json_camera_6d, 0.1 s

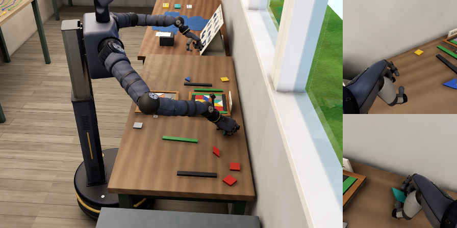R 287 87 1758, 10 58 81, 98 10 -19, 22, tips 17 21 106, 17 73 108, 6 44 74, -10 41 66, -21 39 59. L 156 -410 2266, 2 96 27, -100 0 7, 19, tips 17 -23 106, 17 -70 108, 6 -44 74, -10 -40 66, -22 -39 59. Base. Camera 1095, 0 -81 -58
{"right": {"position": [0.287, 0.087, 1.758], "rotation": [0.193, -0.811, 0.552, 0.976, 0.101, -0.193], "gripper": 0.022, "thumb": [0.017, 0.021, 0.106], "index": [0.017, 0.073, 0.108], "middle": [0.006, 0.044, 0.074], "ring": [-0.010, 0.041, 0.066], "little": [-0.021, 0.039, 0.059]}, "left": {"position": [0.156, -0.410, 2.266], "rotation": [-0.063, 0.275, -0.959, -0.998, 0.001, 0.066], "gripper": 0.019, "thumb": [0.017, -0.023, 0.106], "index": [0.017, -0.070, 0.108], "middle": [0.006, -0.044, 0.074], "ring": [-0.010, -0.040, 0.066], "little": [-0.022, -0.039, 0.059]}, "base": [0.000, 0.000, 0.000]}

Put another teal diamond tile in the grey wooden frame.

{"right": {"position": [0.287, 0.089, 1.758], "rotation": [0.193, -0.811, 0.553, 0.976, 0.100, -0.194], "gripper": 0.022, "thumb": [0.017, 0.021, 0.106], "index": [0.017, 0.073, 0.108], "middle": [0.006, 0.044, 0.074], "ring": [-0.010, 0.041, 0.065], "little": [-0.021, 0.039, 0.059]}, "left": {"position": [0.156, -0.410, 2.266], "rotation": [-0.063, 0.275, -0.960, -0.998, 0.001, 0.066], "gripper": 0.020, "thumb": [0.017, -0.023, 0.107], "index": [0.017, -0.070, 0.108], "middle": [0.006, -0.044, 0.074], "ring": [-0.010, -0.040, 0.066], "little": [-0.021, -0.039, 0.059]}, "base": [0.000, 0.000, 0.000]}
